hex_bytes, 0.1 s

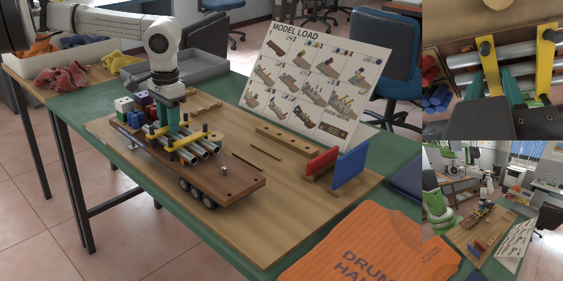R -116 488 896, 0 100 0, 65 0 -76, 32. Base. Camera 606, -1 51 86, 100 2 0

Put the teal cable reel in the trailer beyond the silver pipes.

8017FF7E4800800800A8D800800800
